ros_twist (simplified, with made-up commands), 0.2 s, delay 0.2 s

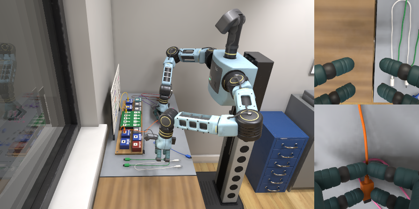R 397 -115 21, 10 6 -99, 51 -86 0, 0, tips 19 -6 109, 19 7 109, -19 12 109, -19 -11 108. L 437 379 134, 12 0 -99, 0 -100 0, 27, tips 19 21 109, 19 -21 109, -19 -21 109, -19 21 109. Base. Camera 524 1173 854, -7 -87 -48, -100 6 4

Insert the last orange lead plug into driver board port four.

right_twist: {linear: {x: 0.065, y: 0.088, z: -0.055}, angular: {x: 0.00, y: -0.02, z: -0.36}}
right_gripper: {position: 0.000}
right_thumb: {thumb_x: 0.000, thumb_y: 0.000, thumb_z: 0.000}
right_index: {index_x: 0.000, index_y: 0.000, index_z: 0.000}
right_middle: {middle_x: 0.000, middle_y: 0.000, middle_z: 0.000}
right_ring: {ring_x: 0.000, ring_y: 0.000, ring_z: 0.000}
left_twist: {linear: {x: 0.001, y: 0.002, z: -0.001}, angular: {x: 0.00, y: 0.00, z: 0.00}}
left_gripper: {position: 0.027}
left_thumb: {thumb_x: 0.000, thumb_y: 0.000, thumb_z: 0.000}
left_index: {index_x: 0.000, index_y: 0.000, index_z: 0.000}
left_middle: {middle_x: 0.000, middle_y: 0.000, middle_z: 0.000}
left_ring: {ring_x: 0.000, ring_y: 0.000, ring_z: 0.000}
cmd_vel: {linear: {x: 0.000, y: 0.000}, angular: {z: 0.00}}
